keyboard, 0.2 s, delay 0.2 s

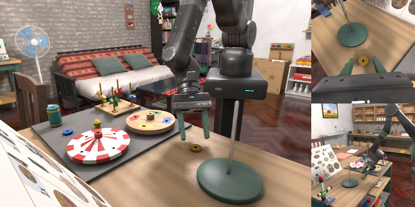R 103 284 511, 5 74 -67, -100 0 -7, 56. Base. Camera 325, -1 34 94, 100 3 0

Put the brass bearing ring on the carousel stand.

> f8 s3
